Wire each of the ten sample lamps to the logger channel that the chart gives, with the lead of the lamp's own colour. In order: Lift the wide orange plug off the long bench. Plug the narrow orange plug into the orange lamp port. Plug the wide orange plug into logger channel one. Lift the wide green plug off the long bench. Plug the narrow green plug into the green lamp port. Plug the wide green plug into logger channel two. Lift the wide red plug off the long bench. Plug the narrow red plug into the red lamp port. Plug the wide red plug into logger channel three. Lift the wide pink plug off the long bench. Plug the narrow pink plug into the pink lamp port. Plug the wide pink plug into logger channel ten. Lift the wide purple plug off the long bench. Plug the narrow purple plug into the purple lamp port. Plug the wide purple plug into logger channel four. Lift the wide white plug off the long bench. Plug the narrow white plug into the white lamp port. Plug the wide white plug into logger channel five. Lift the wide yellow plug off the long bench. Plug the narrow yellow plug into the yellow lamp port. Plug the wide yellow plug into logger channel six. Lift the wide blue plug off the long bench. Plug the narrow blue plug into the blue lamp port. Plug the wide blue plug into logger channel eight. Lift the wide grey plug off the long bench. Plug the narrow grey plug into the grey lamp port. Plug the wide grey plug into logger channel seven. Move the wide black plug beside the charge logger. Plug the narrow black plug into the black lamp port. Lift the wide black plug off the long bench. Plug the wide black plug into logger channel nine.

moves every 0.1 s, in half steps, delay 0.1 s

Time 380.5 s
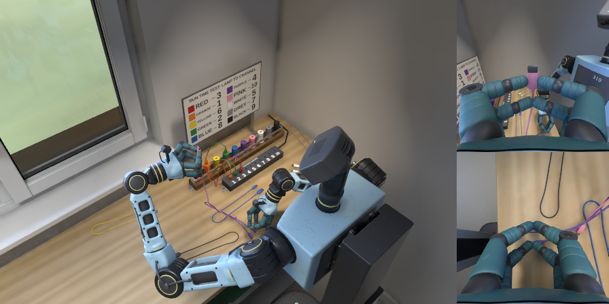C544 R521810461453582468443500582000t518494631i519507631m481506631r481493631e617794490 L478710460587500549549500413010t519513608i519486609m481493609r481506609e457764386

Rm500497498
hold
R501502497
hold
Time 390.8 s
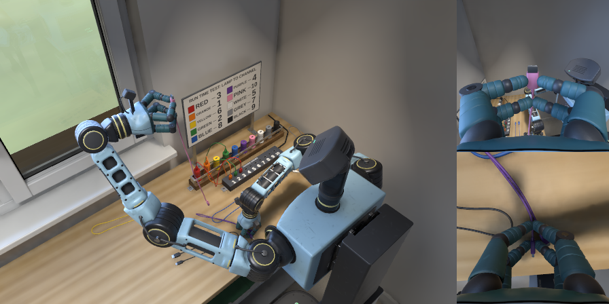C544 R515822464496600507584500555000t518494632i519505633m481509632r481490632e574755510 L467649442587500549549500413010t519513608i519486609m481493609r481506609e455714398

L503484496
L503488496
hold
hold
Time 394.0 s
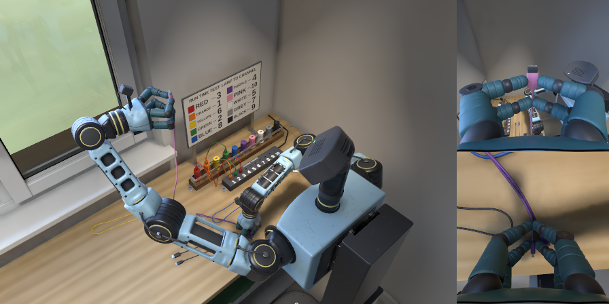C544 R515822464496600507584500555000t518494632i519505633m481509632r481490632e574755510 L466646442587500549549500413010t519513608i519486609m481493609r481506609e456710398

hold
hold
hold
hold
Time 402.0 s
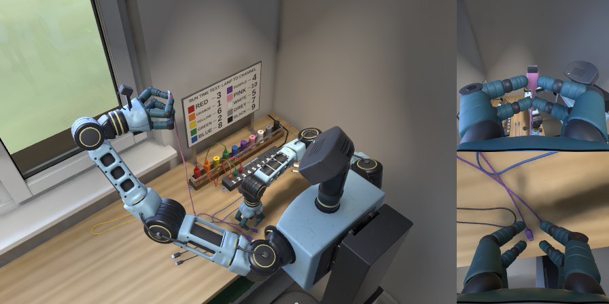C544 R517808465494600500591505542021t518481631i519519631m481518631r481481631e579751515 L466646442587500549549500413010t519513608i519486609m481493609r481506609e456710398

R556502549442606494500
R557504546441612488500 L507500501
R558504543440612482500 L510502502
R558504539440614475500 L517504508
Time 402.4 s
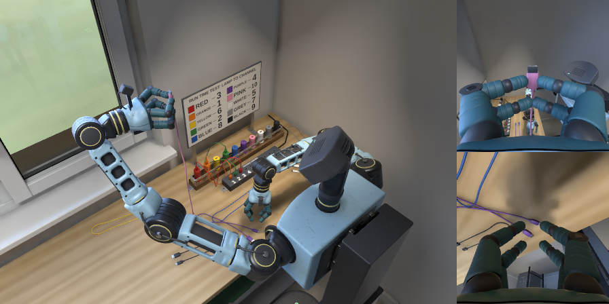C544 R525807472488596475599508486021t518481631i519519631m481518631r481482631e600757520 L466646442587500549549500413010t519513608i519486609m481493609r481506609e456710398

R559502536440612471500 L521508512
R557500533440614466500 L528512518
R555496532438612463500e610486485 L535516523
R552494531437612457500e602478483 L544520528e491536504
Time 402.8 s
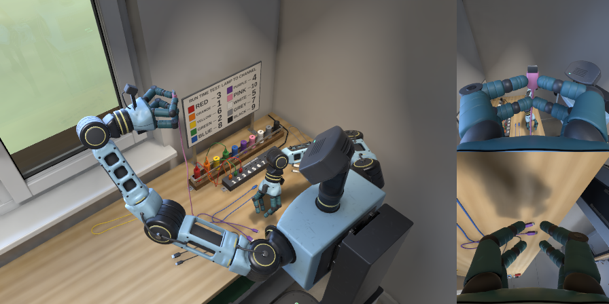C544 R533807477478586454571482432021t518481631i519519631m481518631r481482631e620759519 L469647444587500549549500413010t519513608i519486609m481493609r481506609e455713399

R549492530436612453500e594474480 L550522536
R547488529436612449500e586472477 L557528541
R544486528435610447500e581468475 L564530547
R541484530436610444500e573460477 L573534552
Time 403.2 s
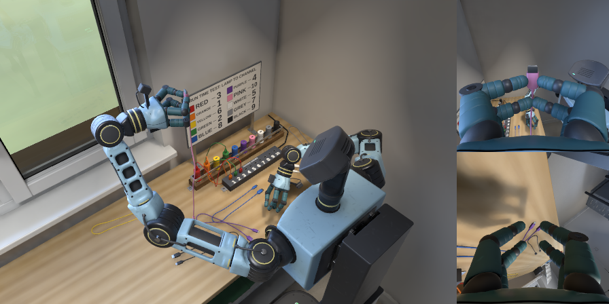C544 R541806482465575444514445418021t518481631i519519631m481518631r481482631e636755516 L476650449587500549549500413010t519513608i519486609m481493609r481506609e454719400

R539482530435608442500 L580538557
R535480532434608440500 L587542563
R533480537432608441500 L593546566
R530480541432608439500 L598548571
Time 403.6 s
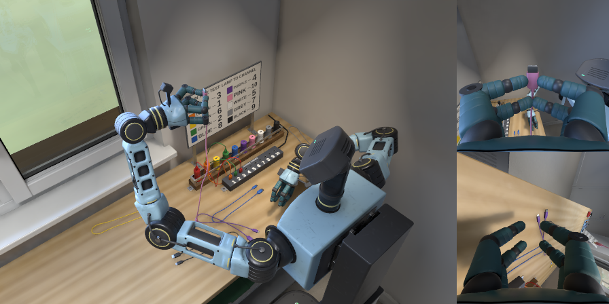C544 R547803487453567443452426453021t518481631i519519631m481518631r481482631e647749512 L488656458587500549549500413010t519513608i519486609m481493609r481506609e454726403

R528480544432608439500 L600550572
R528482549432608437500 L600550572
R527482552432608437500 L600550572
R527484556433608439500 L600550572e515522537
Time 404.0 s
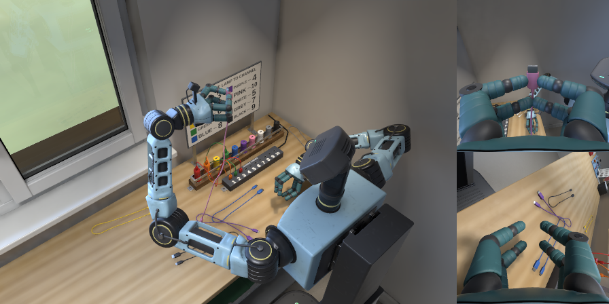C544 R551800494442565450420443518021t518481631i519519631m481518631r481482631e655742508 L503663469587500549549500413010t519513608i519486609m481493609r481506609e455732409

R525488557437604441500 L600548572
R516502548446590451500 L600550570
R505516533460572462500 L597550569
R488536512473546475500 L588552565
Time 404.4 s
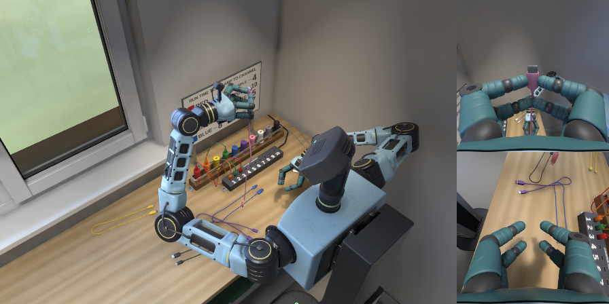C544 R555798503439569461435484574021t518481631i519519631m481518631r481482631e659738504 L519671481587500549549500413010t519513608i519486609m481493609r481506609e458736415

R475546494 L581554559
R472546487496510495500 L569556552
R475536485 L558556543
L544554532
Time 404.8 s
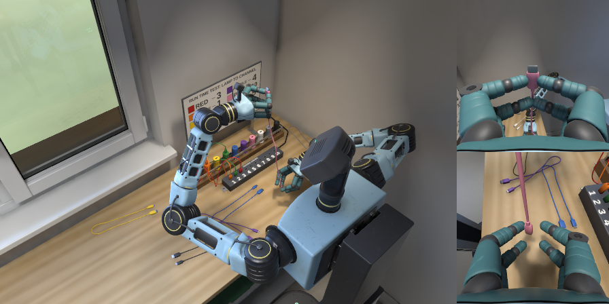C544 R552805505439570465450500587021t518481631i519519631m481518631r481482631e656741506 L532679491587500549549500413010t519513608i519486609m481493609r481506609e462739421

R494508492 L531552523
L514552511
L498550501
L478548491
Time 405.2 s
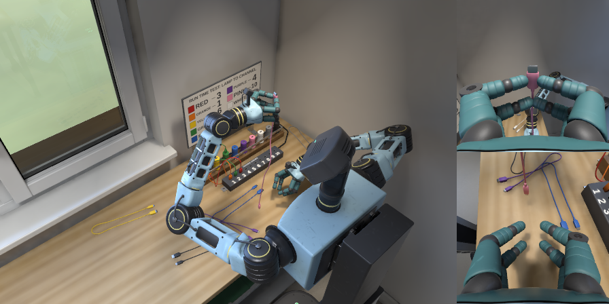C544 R551807503438571465451500587021t518481631i519519631m481518631r481482631e655743507 L538688496587499549549500413010t519513608i519486609m481493609r481506609e464744423

L464544480
L445540468
L434538458e479536446
L422534453
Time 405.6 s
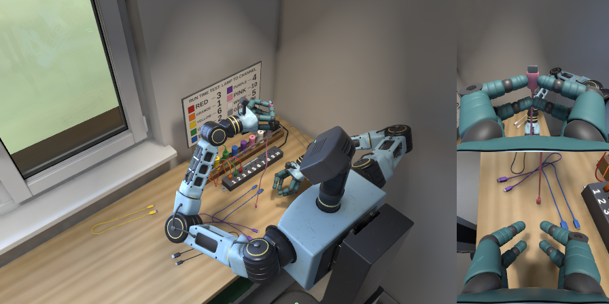C544 R550807503438571465451500587021t518481631i519519631m481518631r481482631e655743507 L534695494587499549549500413010t519513608i519486609m481493609r481506609e462750418

L416532449
L413530446
L415528447
L419524450
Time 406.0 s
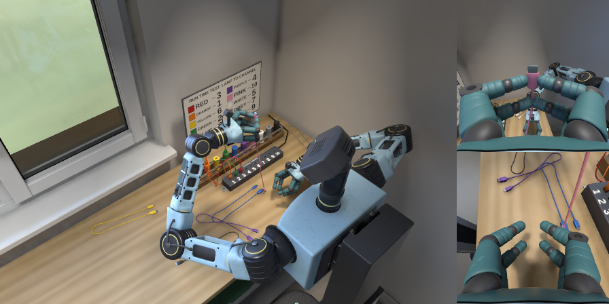C544 R550807503438571465451500587021t518481631i519519631m481518631r481482631e655743507 L521701487587499550550500413010t519513608i519486609m481493609r481506609e459756408

L425522454
L433520457
L440520462
L450518468
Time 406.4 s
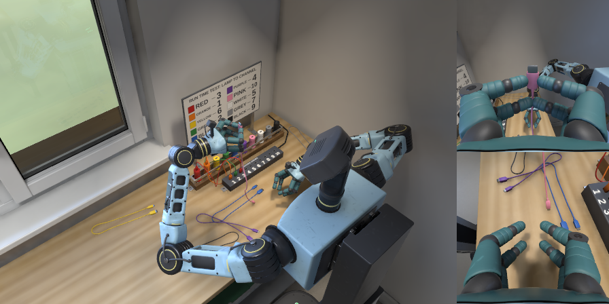C544 R550807503438571465451500587021t518481631i519519631m481518631r481482631e655743507 L509705480587499550550500413010t519513608i519486609m481493609r481506609e457760400

L459516473
L467514478
L476514482
L485512487
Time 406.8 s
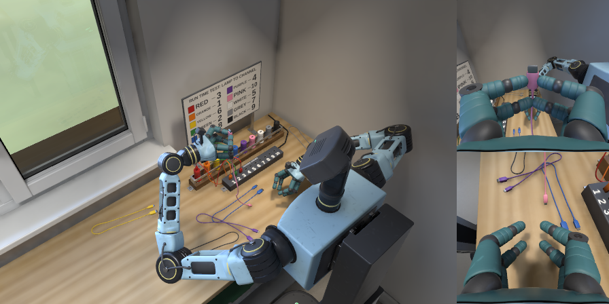C544 R550807503438571465451500587021t518481631i519519631m481518631r481482631e655743507 L501708476587499549549500413010t519513608i519486609m481493609r481506609e457762395

L492512493
hold
hold
L501502497
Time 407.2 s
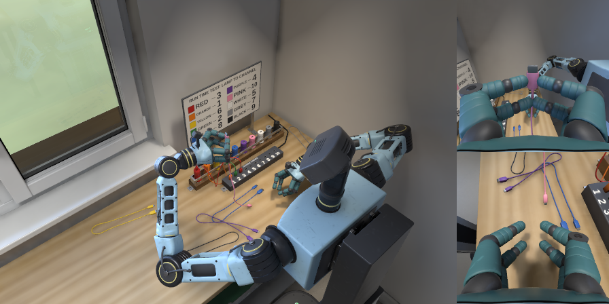C544 R550807503438571466451500587021t518481631i519519631m481518631r481482631e655743507 L499710474587500549549500413010t519513608i519486609m481493609r481506609e457764393

hold
hold
hold
hold
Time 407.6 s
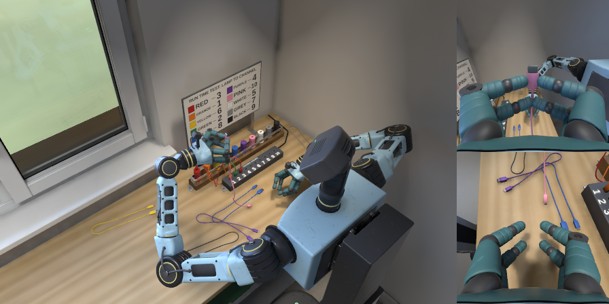C544 R550807503438571465451500587021t518481631i519519631m481518631r481482631e655743507 L499710474587500549549500413010t519513608i519486609m481493609r481506609e457764393

hold
L498500496
hold
hold
L500498496
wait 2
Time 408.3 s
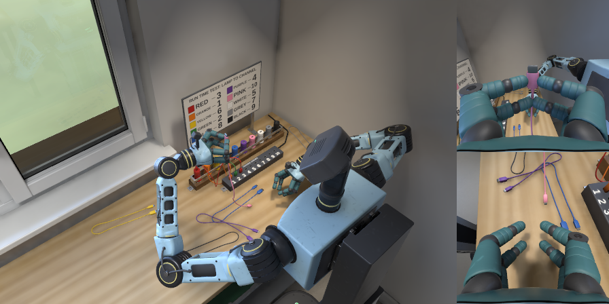C544 R550807503438571466451500587021t518481631i519519631m481518631r481482631e655743507 L499710474587500549549500413010t519513608i519486609m481493609r481506609e457764393

hold
hold
Re502516495
hold
